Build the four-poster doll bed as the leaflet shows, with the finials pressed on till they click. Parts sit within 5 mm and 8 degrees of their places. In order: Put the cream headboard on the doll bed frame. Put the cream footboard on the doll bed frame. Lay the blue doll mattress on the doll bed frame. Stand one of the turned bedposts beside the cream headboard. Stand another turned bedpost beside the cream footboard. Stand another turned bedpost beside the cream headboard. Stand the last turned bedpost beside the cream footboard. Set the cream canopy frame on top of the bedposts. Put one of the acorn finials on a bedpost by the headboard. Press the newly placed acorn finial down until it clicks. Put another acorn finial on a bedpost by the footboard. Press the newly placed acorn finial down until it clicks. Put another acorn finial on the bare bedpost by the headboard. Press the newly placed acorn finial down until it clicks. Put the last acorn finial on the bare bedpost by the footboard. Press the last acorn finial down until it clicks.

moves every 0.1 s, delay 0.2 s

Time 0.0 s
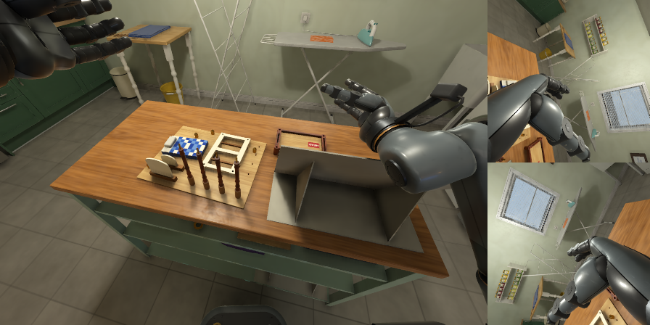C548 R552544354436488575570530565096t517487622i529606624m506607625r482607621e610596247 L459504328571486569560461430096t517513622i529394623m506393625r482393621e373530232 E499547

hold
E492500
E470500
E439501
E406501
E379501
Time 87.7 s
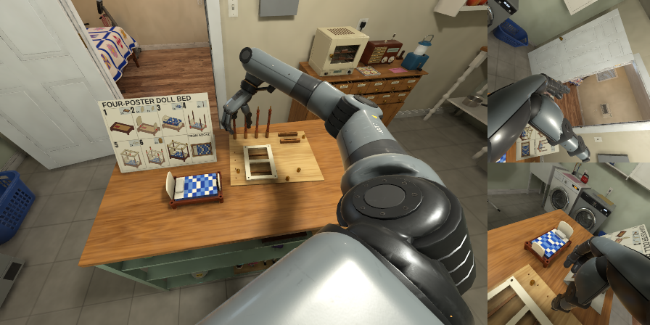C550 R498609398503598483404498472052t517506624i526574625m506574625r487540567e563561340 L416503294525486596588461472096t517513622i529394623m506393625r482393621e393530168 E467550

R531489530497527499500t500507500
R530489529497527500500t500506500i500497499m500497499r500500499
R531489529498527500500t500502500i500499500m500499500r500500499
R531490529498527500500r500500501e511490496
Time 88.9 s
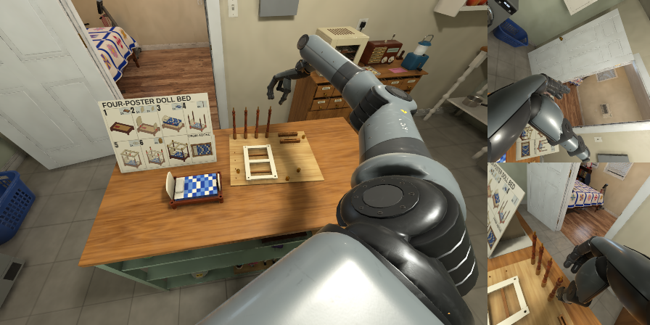C550 R537606436473595482443500583038t517520624i526574625m506574625r487540567e572556338 L416503294525486596588461472096t517513622i529394623m506393625r482393621e393530168 E467550

R501544505500512501500
R498531500
R497516499501501500500
hold
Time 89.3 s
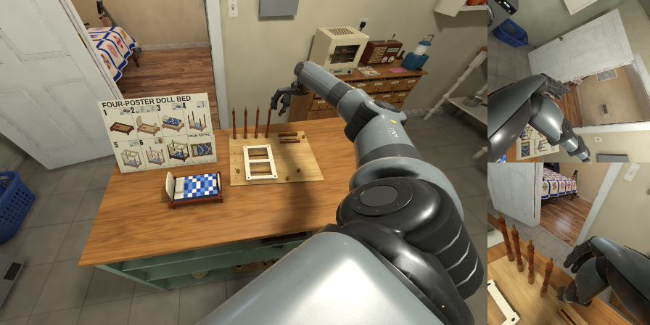C550 R539623439468594486460500592038t517520624i526574625m506574625r487540567e570563337 L416503294525486596588461472096t517513622i529394623m506393625r482393621e393530168 E467550

hold
R500500499
hold
R499500500t500503500i500497500m500497500
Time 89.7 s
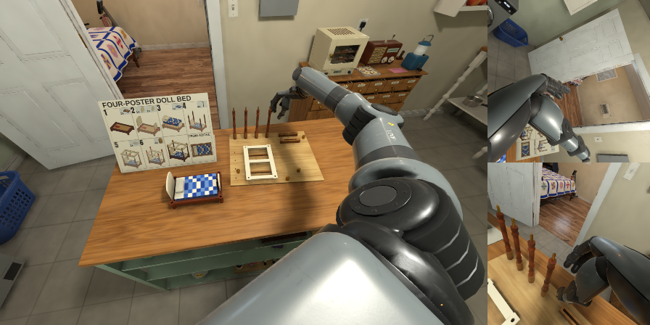C550 R539624439468594487461500592038t517520624i526574625m506574625r487540567e571564337 L416503294525486596588461472096t517513622i529394623m506393625r482393621e393530168 E467550

R497500499t500505500i500495500m500495500
R494500497t500505500m500495500
R492501496t500505500i500495500m500495500e504496500
R490502496t500504500i500495500m500495500e504496499
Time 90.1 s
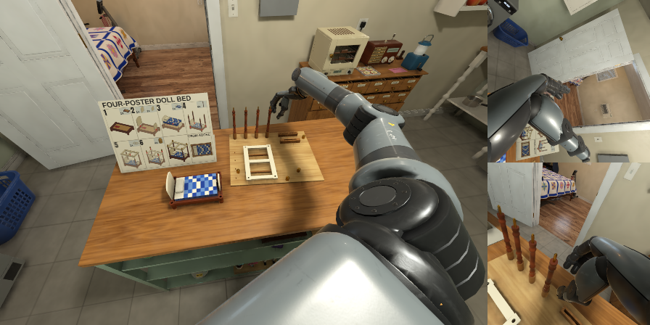C550 R537624439468594487461500592030t517523624i526570625m506570625r487540567e572564336 L416503294525486596588461472096t517513622i529394623m506393625r482393621e393530168 E467550

R489502496t500504500i500495500m500495500e504499499
R490505495t500504500i500495500m500495500e504501498
R492504496t500504500i500495500m500495500e503502498
R493503497t500505500i500495500m500495500
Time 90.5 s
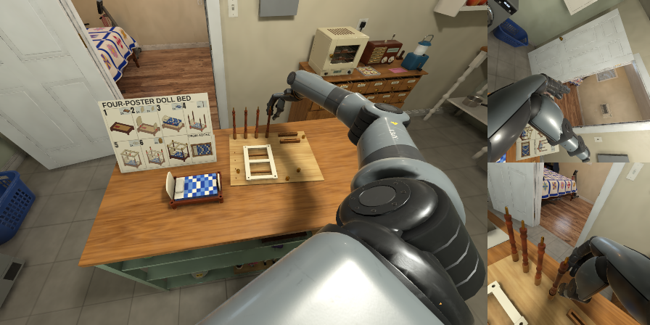C550 R533626437468594487461500592020t517528624i525564625m506564625r487540567e574563336 L416503294525486596588461472096t517513622i529394623m506393625r482393621e393530168 E467550

R494501498t500505500i500495500m500495500
R497501498t500505500i500495500m500495500
R499501499t500505500i500495500m500495500
Rt500501500i499494500m500495500
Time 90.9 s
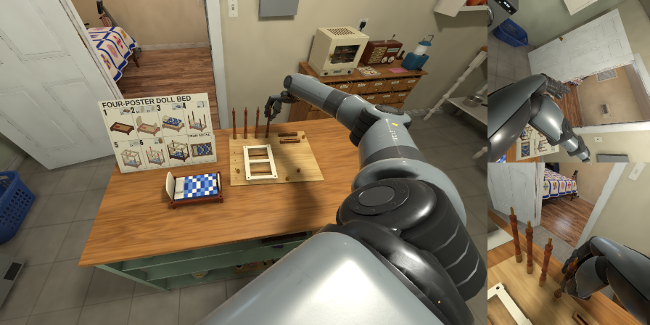C550 R530627436468594487461500592009t517533624i525559625m506558625r487540567e574563335 L416503294525486596588461472096t517513622i529394623m506393625r482393621e393530168 E467550

Rt500504499i500498499m500499499r500500499
Rt501509497i500497498m500498498r500500497
Rt501513496i500497498m500497498
Rm500496498r500500497
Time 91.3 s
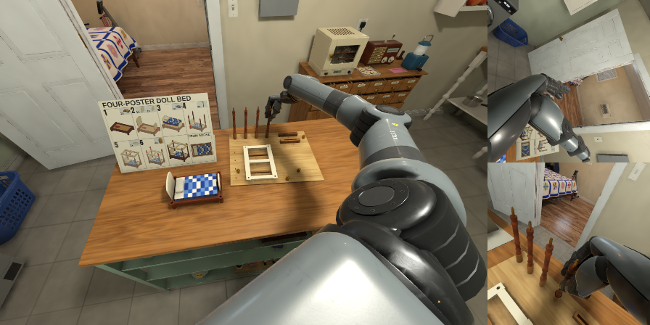C550 R530627436468594487461500592006t517534624i524557625m506557625r487540566e574564335 L416503294525486596588461472096t517513622i529394623m506393625r482393621e393530168 E467550

Ri500495499m500494498r500500497
Ri500494498r500500497
Rr500500497
hold
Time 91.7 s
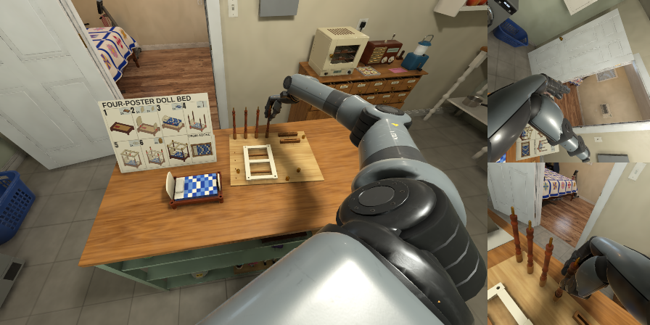C550 R530627436468594487461500592005t517535623i524556625m506557625r487540562e574564335 L416503294525486596588461472096t517513622i529394623m506393625r482393621e393530168 E467550

R500499500m500494497r500500497
R500491500
R500482500
R500477500r500501498
R499474499
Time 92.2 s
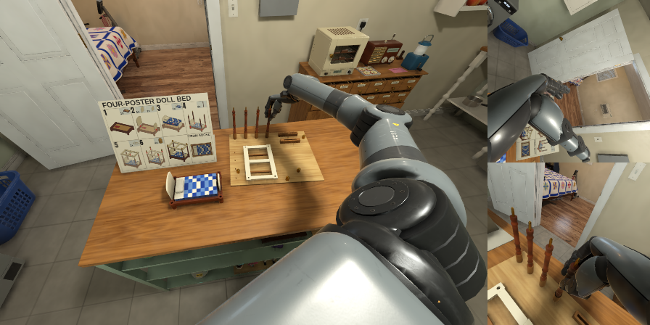C550 R530624436469594487461500592005t517535624i524556624m506557625r487540559e575562335 L416504294525486596588461472096t517513622i529394623m506393625r482393621e393530167 E467550

R496471495
R491470488499498500500i500496499r500501499
R479474474499496500500
R467481461500493500500e521479488
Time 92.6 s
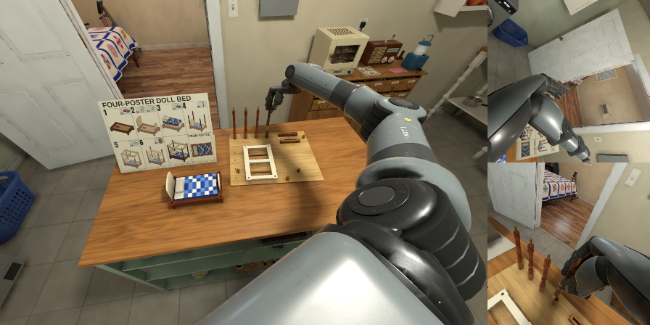C550 R529612434469594487460500592005t517535623i524556624m506557625r487541557e580556333 L416504294525486596588461472096t517513622i529394623m506393625r482393621e393530168 E467550

R462489453500491500500
R461495452500490500500
R458498452500489500500
R457500454500488500500
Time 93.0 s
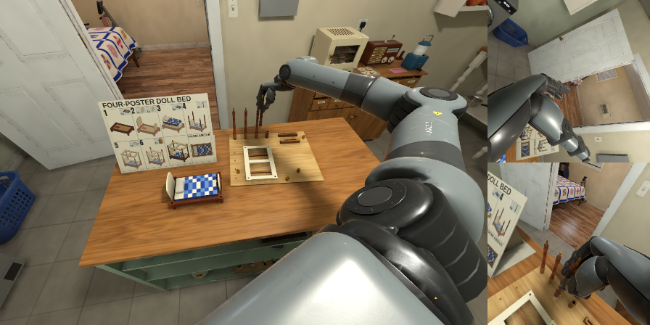C550 R515605418471594484451500587005t517535623i524556625m506557625r487542556e588549328 L416504294525486596588461472096t517513622i529394623m506393625r482393621e393530168 E467550

R455500457500488500500
R452500460500489499500
R449499464500489499500e486511511
R446500467500489500500e481513514
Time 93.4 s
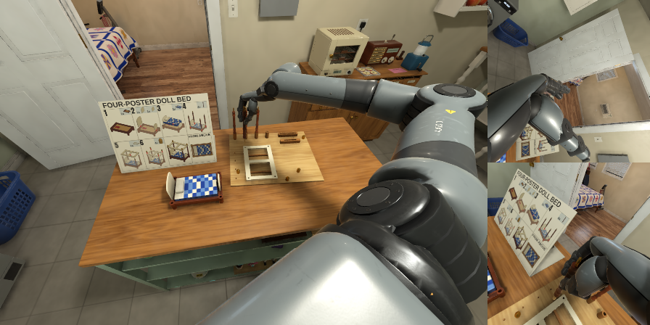C550 R496605398475595480436500577005t517535623i524556625m506557625r487542556e588549328 L416504294525486596588461472096t517513622i529394623m506393625r482393621e393530168 E467550

R445500472500489500500
R443499475500489500500
R442500478501489500500
R441502479501489500500
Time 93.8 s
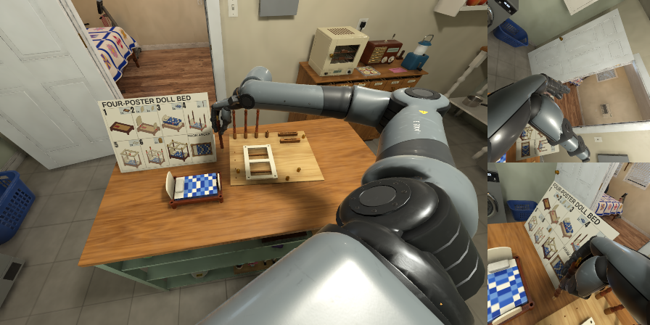C550 R472604384480595476424500565005t517535623i524556625m506557625r487542556e576556336 L416503294525486596588461472096t517513622i529394623m506393625r482393621e393530168 E467550

R441505479501489500500
R444510479501490500500e454512510
R450520478501492500500
R458527478501494500500
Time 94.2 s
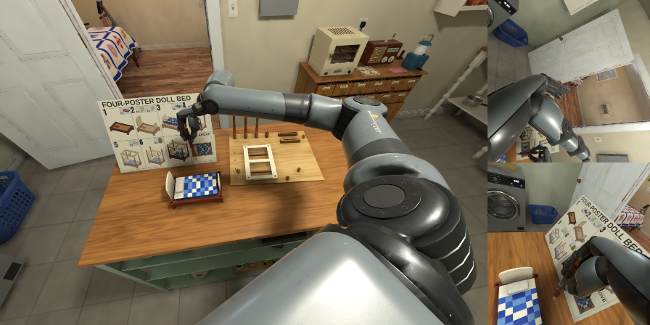C550 R446607375485595474414501552005t517535623i524556625m506557625r487542556e556563342 L416503294525486596588461472096t517513622i529394623m506393625r482393621e393530168 E467550

R474528482501496501500
R488523489
R497514495
hold
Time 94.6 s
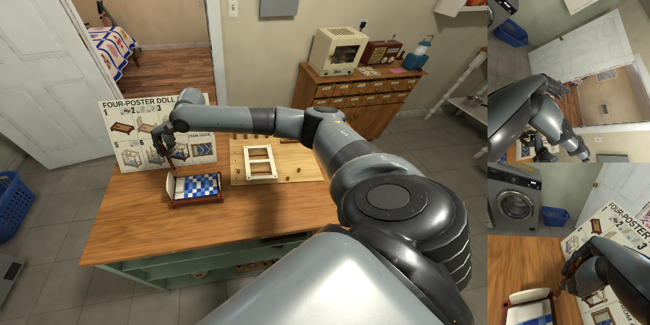C550 R431618366488596474410501544005t517535623i524556625m506557625r487542556e545570341 L416504294525486596588461472096t517513622i529394623m506393625r482393621e393530168 E467550

hold
hold
hold
R501501500501500502500
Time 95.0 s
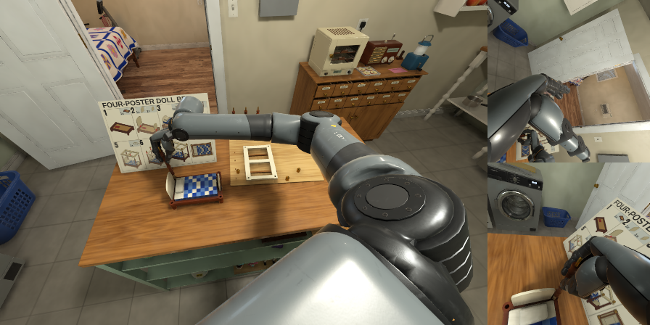C550 R430620366487596474410500544005t517535623i524556625m506557625r487542556e544571341 L416504294525486596588461472096t517513622i529394623m506393625r482393621e393530168 E467550

R501502501502500503500
R501502501502500503500
R500502500501500503500
R500503500
